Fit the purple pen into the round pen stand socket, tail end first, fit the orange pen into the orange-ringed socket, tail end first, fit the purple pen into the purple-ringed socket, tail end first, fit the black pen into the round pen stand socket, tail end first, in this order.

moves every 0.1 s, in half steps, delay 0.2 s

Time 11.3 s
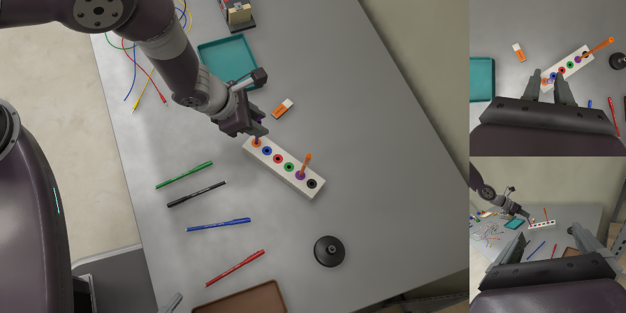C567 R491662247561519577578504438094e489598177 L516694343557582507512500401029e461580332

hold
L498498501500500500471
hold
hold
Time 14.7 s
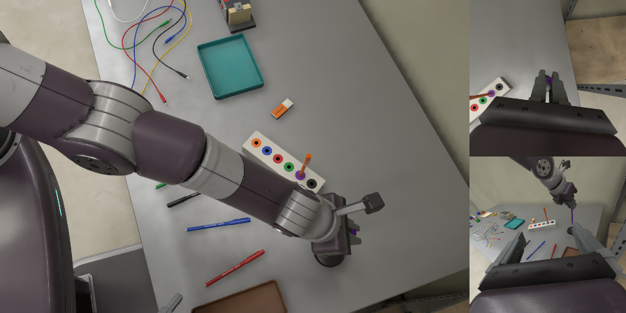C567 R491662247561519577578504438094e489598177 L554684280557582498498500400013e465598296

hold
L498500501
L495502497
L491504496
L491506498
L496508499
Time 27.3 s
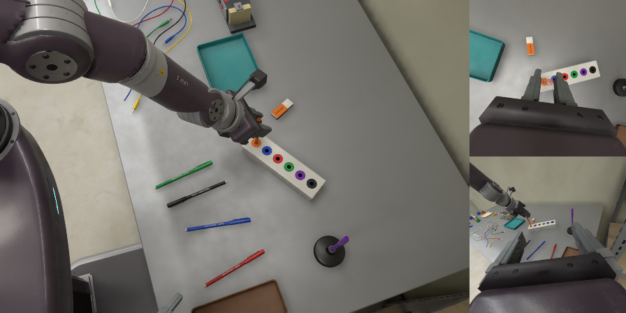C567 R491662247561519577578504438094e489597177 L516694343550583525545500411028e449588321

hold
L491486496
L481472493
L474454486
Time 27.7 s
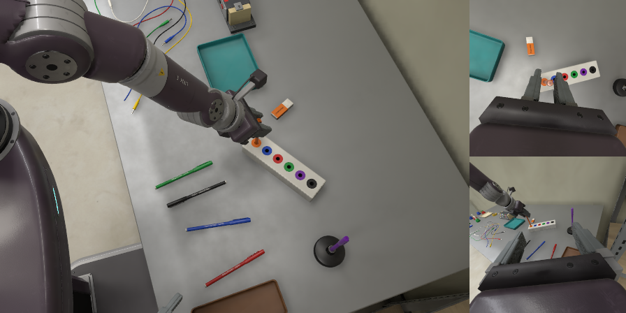C567 R491662247561519577578504438094e489597177 L516694343550583525545500411028e449588321

L473442478
L493444452499506498500
L518456427499514498500
L539474413500520500500
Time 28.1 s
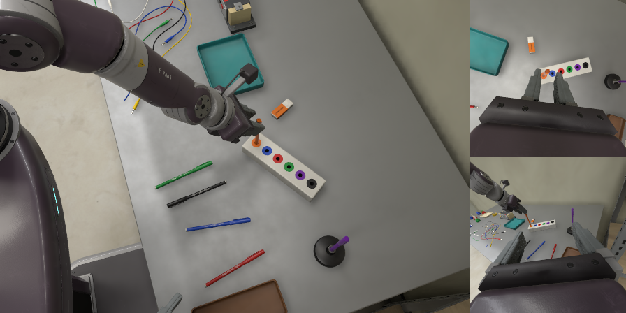C567 R490662247561518577578504438094e489597177 L511683339550583524544499410028e445579319

L553488405498524501500
L557496404498526499500
L557496404499528496500
L557494404499528496500
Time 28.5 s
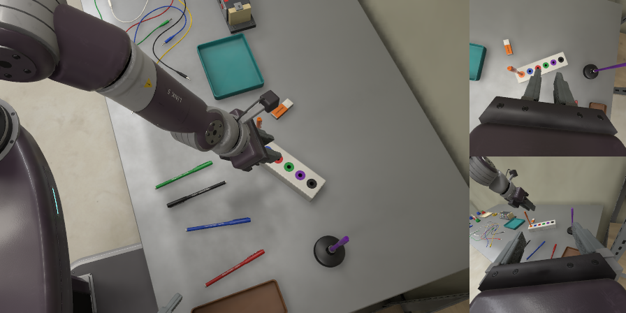C567 R491662247561519577578504438094e489597177 L520679319554583516530499405028e449573312

L556494402499528498500
L557494404499528496500
L556496406499526496500
L552500418499520498500
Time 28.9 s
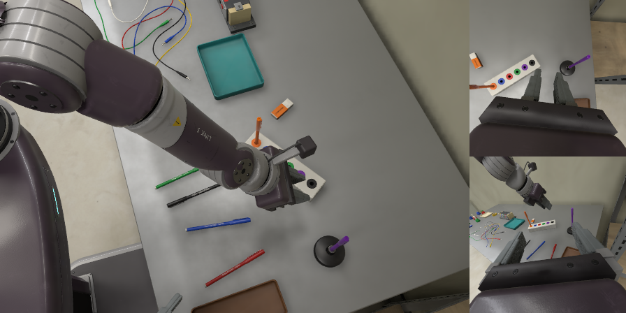C567 R490662247561519577578504438094e488597177 L533678298557582505511499401028e457575304

L546506432498512499500
L537514453498506499500
L528518472
L513510488
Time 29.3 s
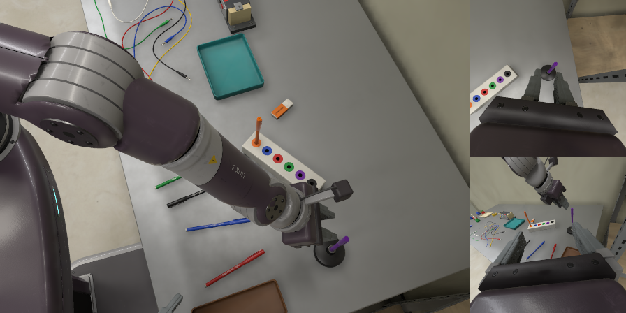C567 R491662246561519577578504438094e489597177 L543680282558581498499499400028e466578296

L504502499
hold
hold
hold
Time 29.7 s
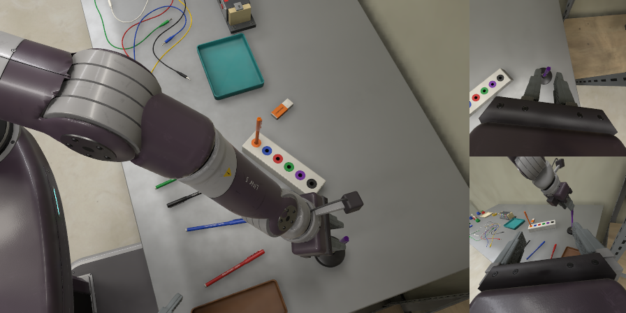C567 R491662247561519577578504438094e489597177 L546682279558581498498498400028e470581294

L506512500
L515526500
L521540503501502498500
L528544503
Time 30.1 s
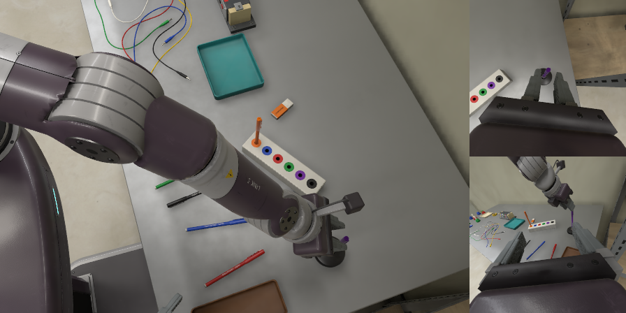C567 R490662246561519577578504438094e489597177 L548684279558581497498498400028e471583294

L521538503
L515526500
L506512500
L500502500
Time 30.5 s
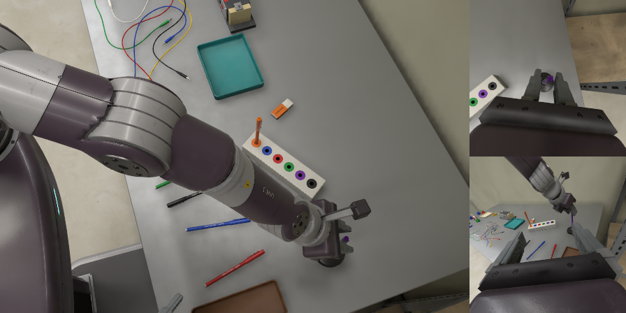C567 R491662247561519577578504438094e489597177 L553693280559581498497499400028e475592293

hold
hold
hold
L498498501500500500472
hold
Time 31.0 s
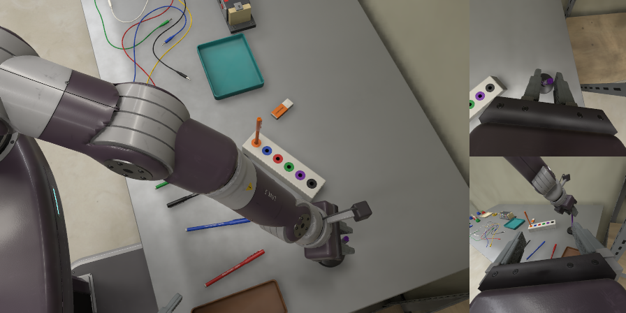C567 R491662247561519577578504438094e488598177 L554694279559580497497499400028e476595293

hold
hold
L497498503
hold
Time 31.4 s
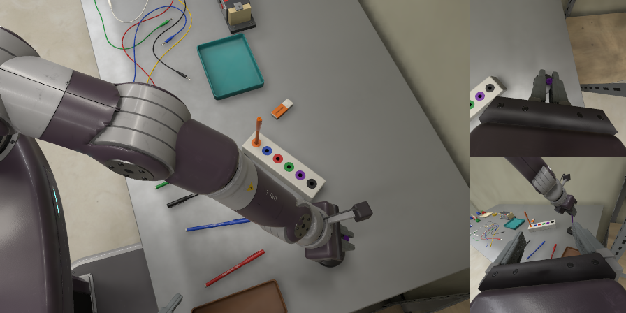C567 R491662247561519577578504438094e489597177 L554694279559581498497499400013e476594293

hold
L496482501
L496466501
L497450503
L494442510500498500500
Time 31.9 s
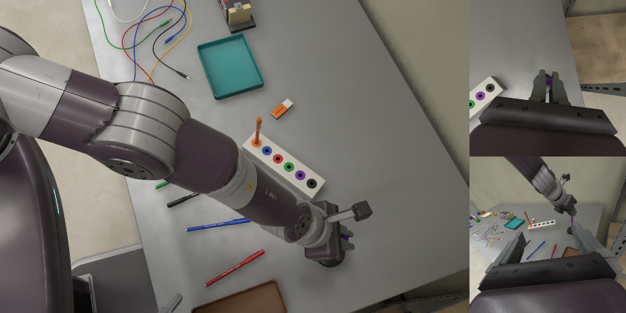C567 R491662247561519577578504438094e489598177 L554693279559580497497499400013e476593293

L485448535500494500500
L476464564500490500500
L468480589500484500500
L464492603501478502500
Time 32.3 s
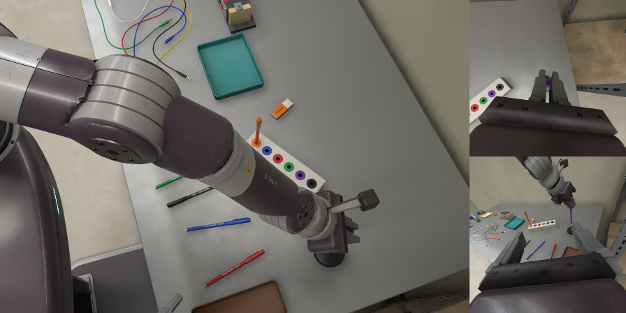C567 R491662246561518577578504438094e489598177 L553682282560580499499499400013e474583295

L463498607501474502500
L462500605501474502500
L464502597502478499500
L469504585502482499500
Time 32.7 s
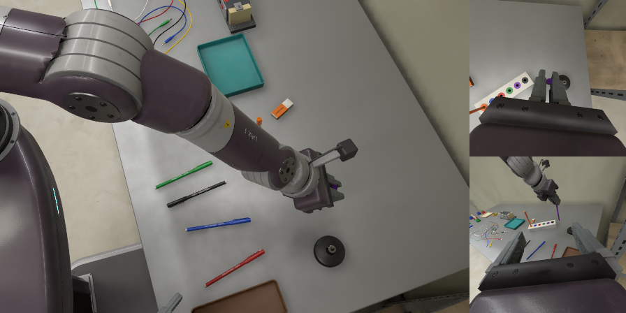C567 R491662247561518577578504438094e489597177 L547679302559580507513499401013e468579304

L476514564
L484522540500494500500
L491522519
L496518507
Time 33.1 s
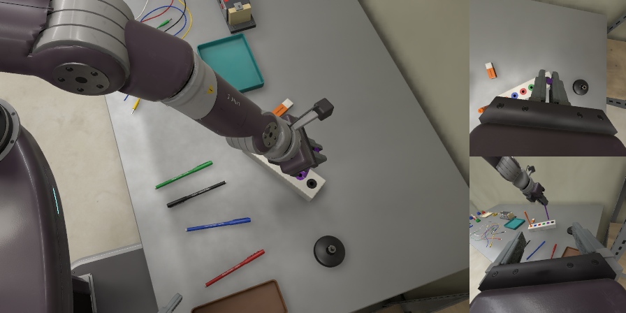C567 R491662247561518577578504438094e488597177 L541681320558580514525499403013e464580312

L498510501
hold
hold
hold
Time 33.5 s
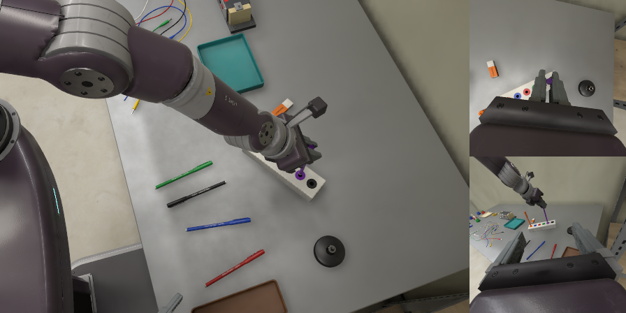C567 R491662247561519577578504438094e489597177 L540685322558580515527499404013e463584313

hold
L499500502
L498502501
L500506500
L498508501
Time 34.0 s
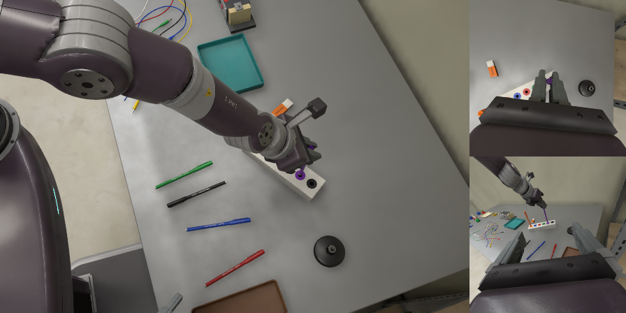C567 R491662247561519577578504438094e488597177 L540685322558580515527499404013e463584313

L498508501
L496510501
L498510501
L498510501
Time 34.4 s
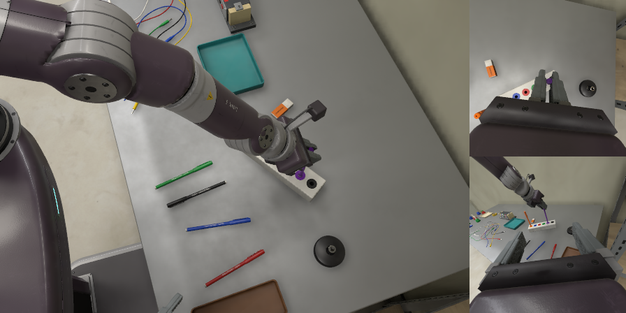C567 R491662247561519577578504438094e488597177 L540687322558580515527499404013e463586313

L498508501
L496508501
L496510501
L498510501
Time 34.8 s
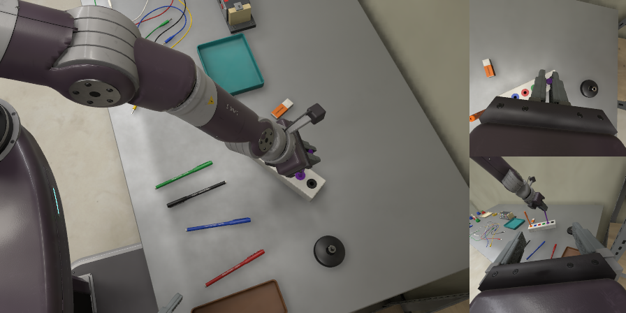C567 R491662247561519577578504438094e488597177 L540690322558580515527499404013e464588313

L499510502
L499510502
L498510501
L496508501
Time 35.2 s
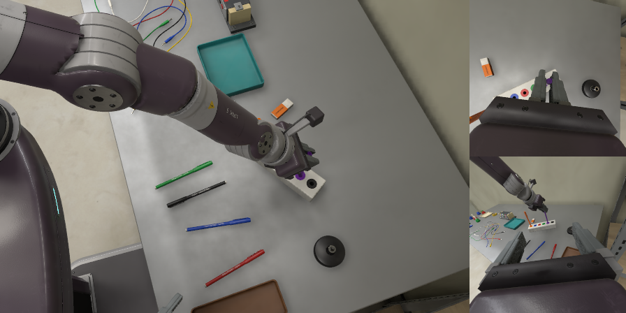C567 R491662247561519577578504438094e488597177 L540692322557580515527499404013e464591313

L496506501
hold
hold
hold
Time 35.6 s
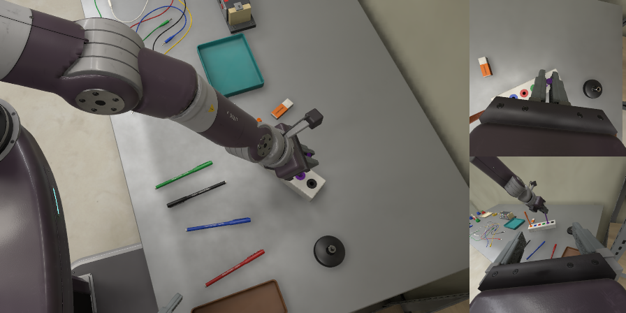C567 R491662247561519577578504438094e488597177 L540694322558580515527499404013e464593313

hold
hold
L498502501500500500515
hold
hold
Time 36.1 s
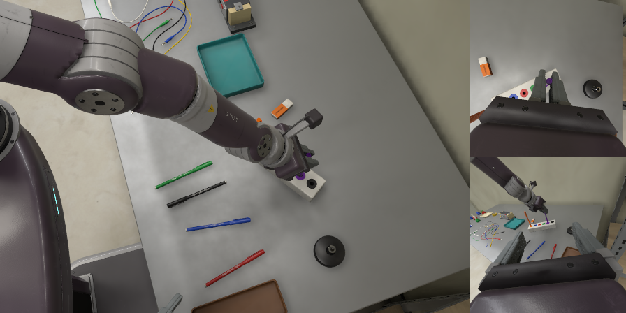C567 R491662247561519577578504438094e489597177 L540694322558580515527499404013e464593313

hold
hold
hold
L489484499
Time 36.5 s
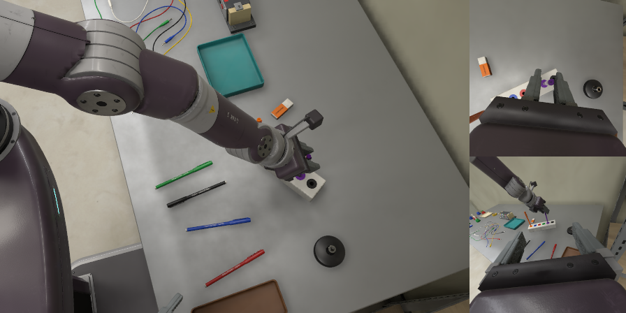C567 R491662247561519577578504438094e488597177 L540695322558580515527499404028e464593313

L481468497
L469452494
L456446491
L434460487
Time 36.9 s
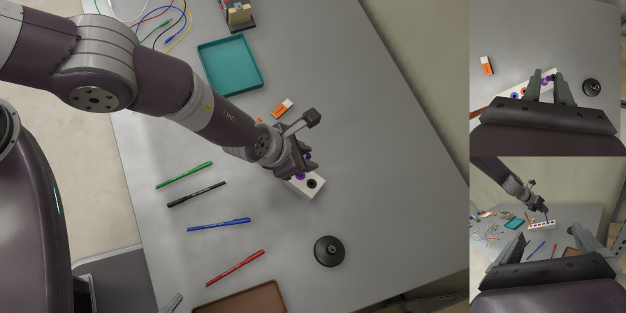C567 R491662247561519577578504438094e488597177 L539691321558580515527499404028e462590312

L413484486501498502500
L401510485499494502500
L399532486499492504500
L401542485499494504500
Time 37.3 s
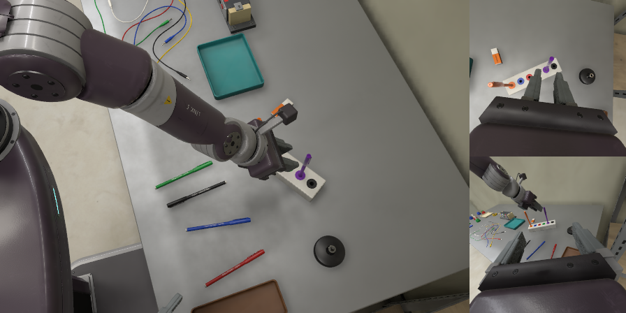C567 R491662247561518577578504438094e488597177 L525683319558580516527499404028e450581311

L401544485499494502500
L401542485499494502500
L399544486499492502500
L401546485497492503500
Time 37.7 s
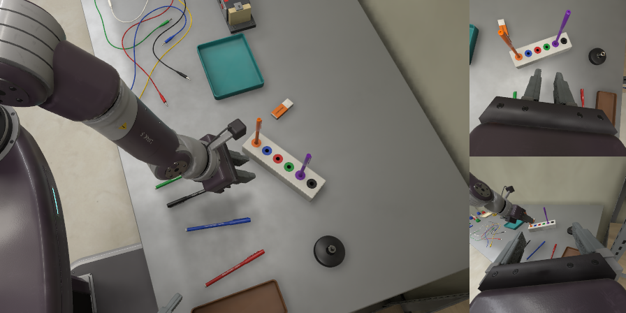C567 R491662247561519577578504438094e489597177 L504691316555581519532500405028e446580308

L405548486497494503500
L425554489e537548469
L449560495500498500500
L475556499e535560484
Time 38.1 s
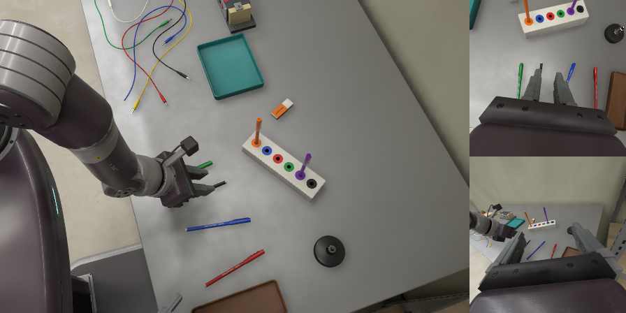C567 R490662247561519577578504438094e489597177 L483701313553582521537500407028e447584303

L492544502498500501500
L499524502
hold
L499498502500500500500
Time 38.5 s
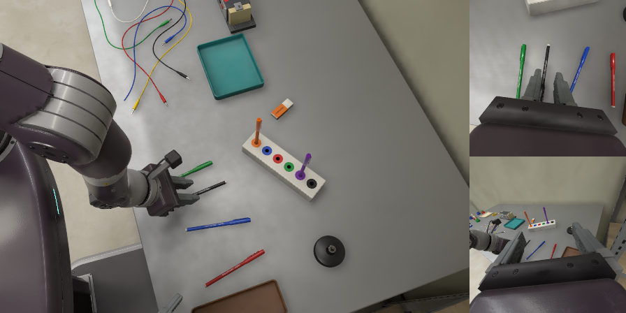C567 R491662246561519577578504438094e489597177 L476712313552582522538500408028e455596299

hold
L498498501
hold
hold
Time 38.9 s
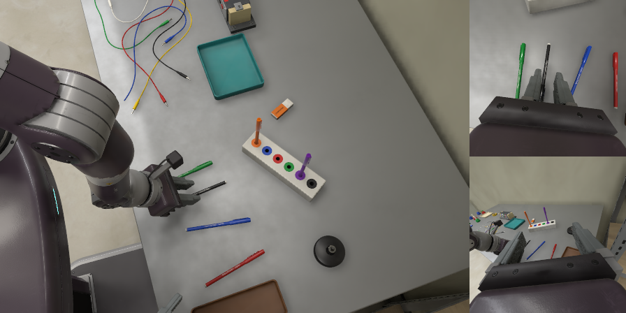C567 R491662247561519577578504438094e489597177 L476713313552583521538500408028e455597299

L500508506
L501518512502498499500
L503524512
L506524509
L503520505
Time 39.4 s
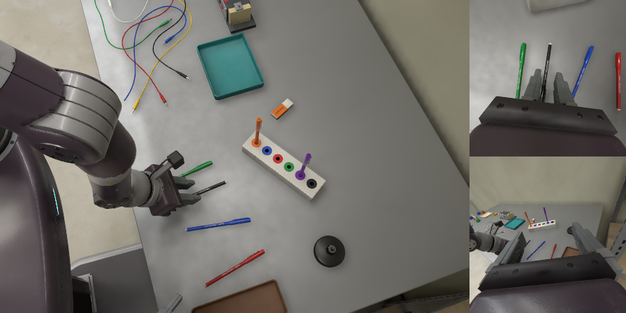C567 R490662246561519577578504438094e489597177 L477715314552583522539500408028e455599300

L501514504
hold
L498500501
hold
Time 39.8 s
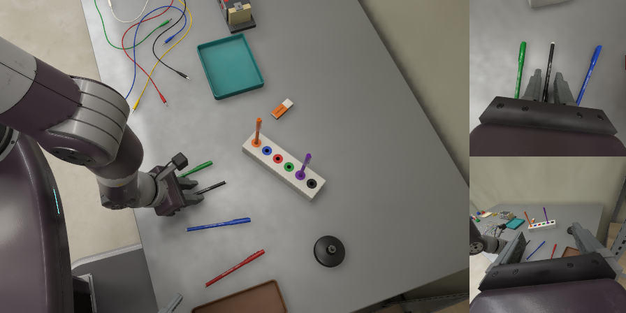C567 R491662247561519577578504438094e489597177 L478720315552582523539501408028e456604301

hold
L498498501502500499472
hold
hold
hold
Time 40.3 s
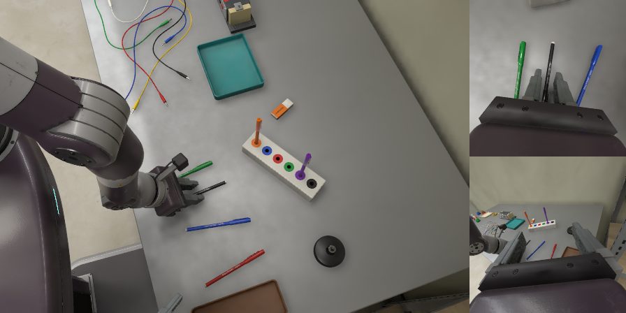C567 R491662247561519577578504438094e489597177 L478720315552582523539501408013e456604301

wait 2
L498482501
L500464500498498499500
L509446495495494497500
L524436489490486492500
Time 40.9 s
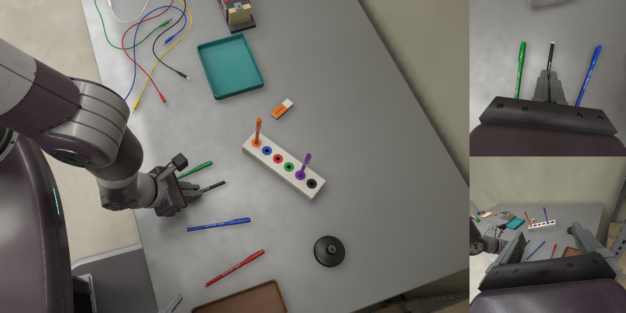C567 R491662247561519577578504438094e489597177 L478719315552582523539501408007e456603300

L543442482477472485500
L554456477466458480500
L555470475459452480500
L551478476457452478500
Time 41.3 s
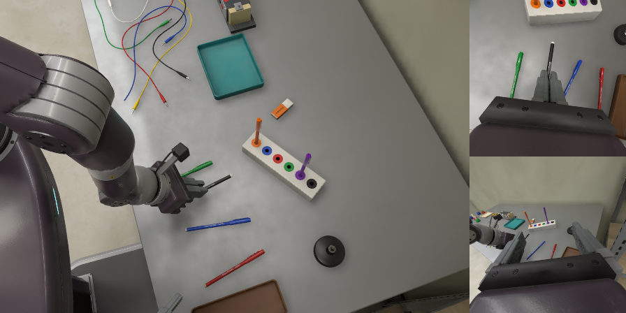C567 R490662247561518577578504438094e489597177 L483707312554581522549490413007e455591300

L550482476455452479500
L548484477455454479500
L548484477455454479500
L548482479454454481500e511500495
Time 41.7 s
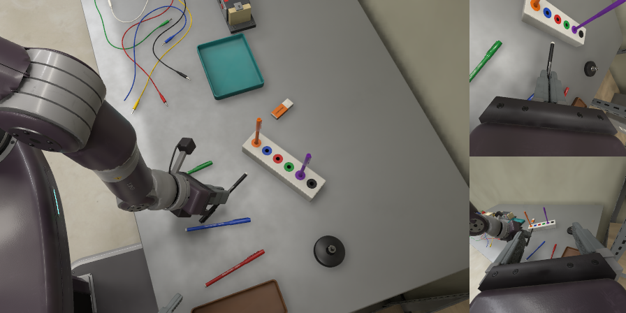C567 R491662247561519577578504438094e489597177 L495702307560578518572457445007e454588299

L548482479452456482500e517498495
L548484477452456482500
L548484477450456482500
L544484478450458484500
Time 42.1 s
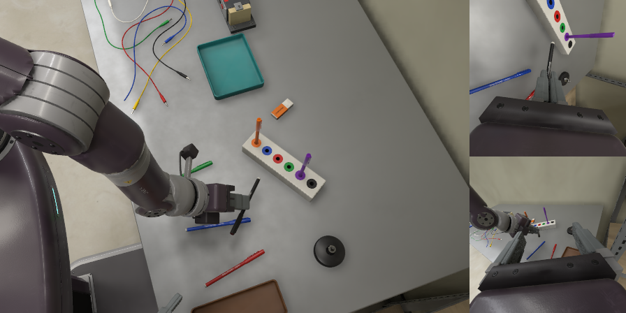C567 R491662246561518577578504438094e489597177 L506699301566574513575435491007e455588298

L544484480448458485500
L546482479448460485500
L548484477447460487500
L548484477447460487500
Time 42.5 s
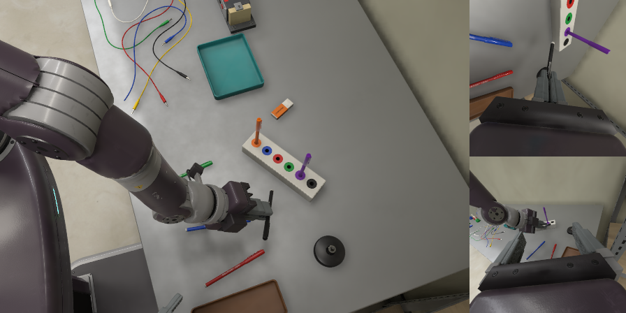C567 R491662246561519577578504438094e489597177 L517696296571570509562432540007e456589297

L546482477447462487500
L546482477445462488500
L548482477443464488500
L550482476445464488500
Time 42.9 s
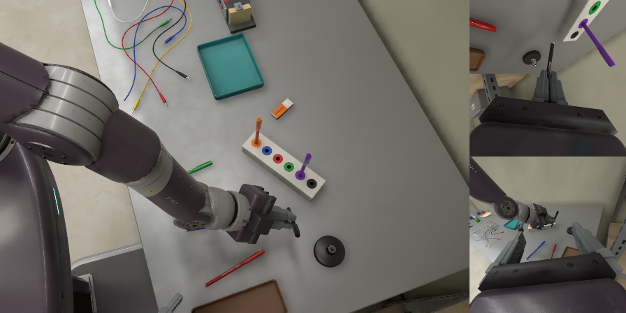C567 R491662246561519577578504438094e489597177 L528693291575565505537452579007e456592297

L557484474450468491500
L563486471459476492500
L553496475474486497500
L537508482489494499500
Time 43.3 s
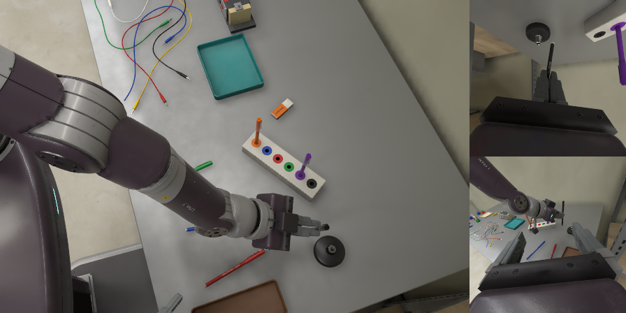C567 R491662247561519577578504438094e489597177 L540690285580560501509487599007e458597296

L518514491496498499500
L503514497
L496508501
hold
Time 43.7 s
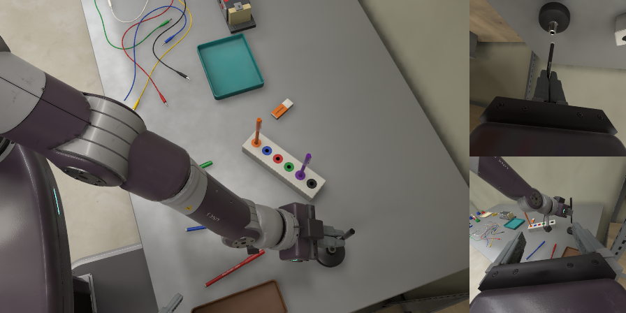C567 R491662246561519577578504438094e489597177 L549691280581559499502499600007e462602294

hold
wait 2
L498500501
L498504501
L499508498
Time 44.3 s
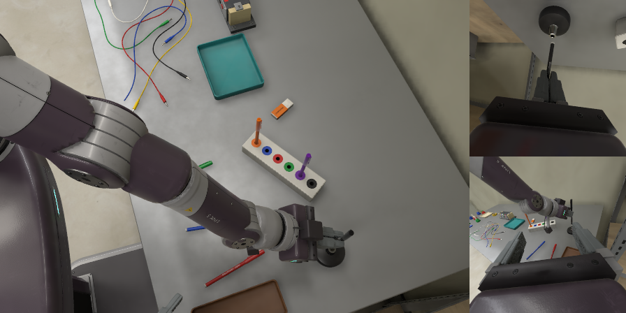C567 R491662246561519577578504438094e489597177 L549693280581559499502499600007e462603294

L498510499e498516499
L496510501
L499508502
L499508502
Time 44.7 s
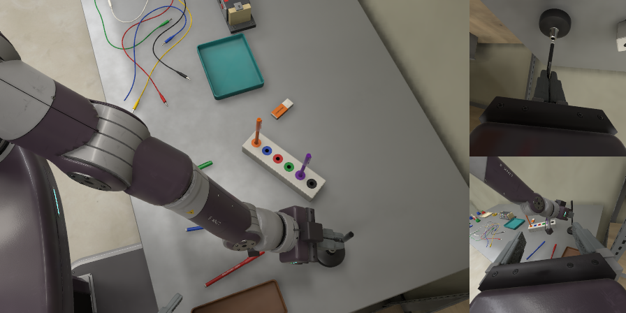C567 R491662247561519577578504438094e489597177 L550695280581559499502499600007e462606294

L498508501
L496510501
L497510503
L497510503
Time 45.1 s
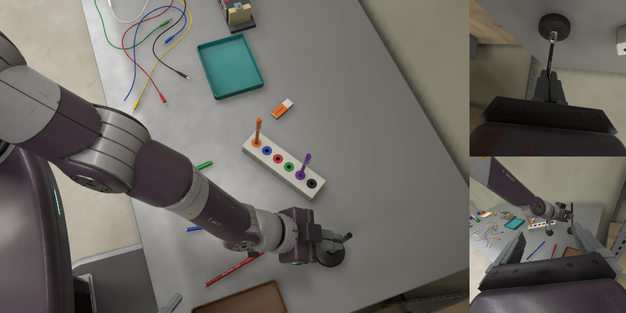C567 R491662247561519577578504438094e488597177 L550697280581559499502499600007e462608294

L498510501
L498508501
L498508501
L499510502
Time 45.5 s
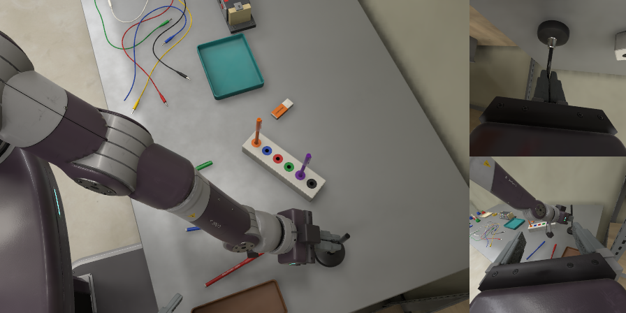C567 R491662247561519577578504438094e488597177 L550700280581559499502499600007e462610294

L499510502
L496508501
L496508501
L498508501
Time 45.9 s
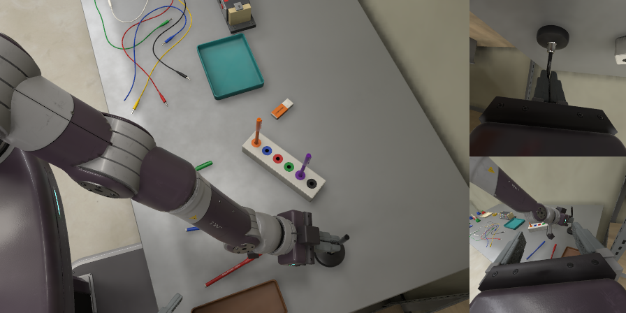C567 R491662247561519577578504438094e488597177 L550702280581559499502499600007e463613294

hold
L496502501
L497502503500500500500
hold
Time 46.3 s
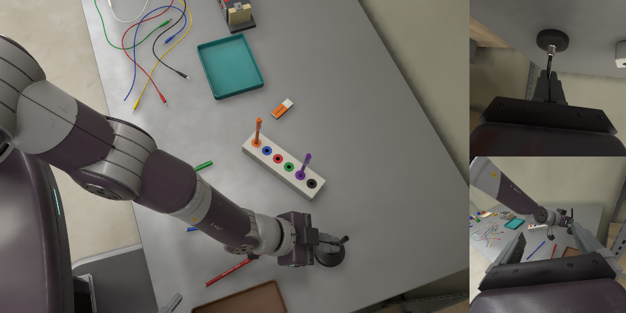C567 R490662247561519577578504438094e488597177 L550704280581559499502499600007e463614294

L498498501500500500500
hold
hold
hold
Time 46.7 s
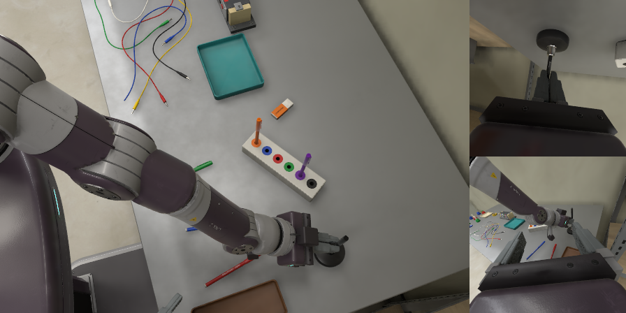C567 R491662246561519577578504438094e489597177 L550704280581558499502499600007e463615294

L499498502500500500521
hold
hold
hold
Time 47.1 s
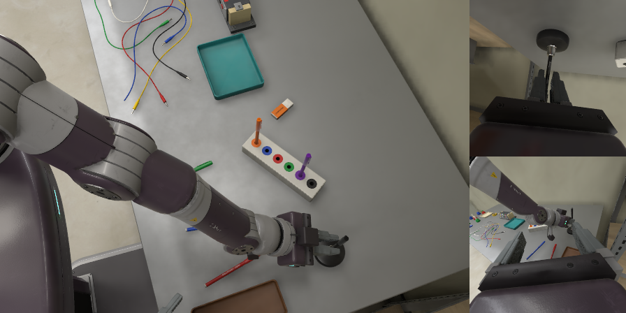C567 R491662247561519577578504438094e488597177 L550704280581558499502499600027e463614294

hold
hold
hold
L488490501
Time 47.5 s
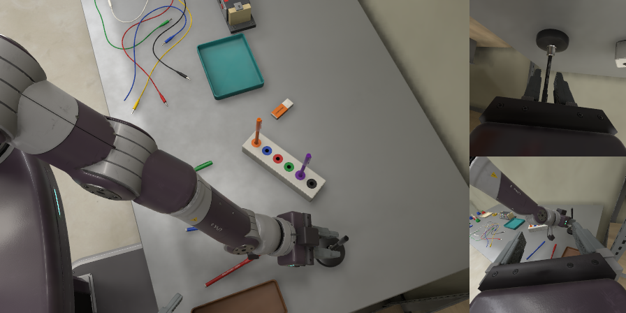C567 R491662247561519577578504438094e489597177 L550704280581558499502499600028e463614294

L475482500e474488505
L465470501
L459458501500500500504
L454444500
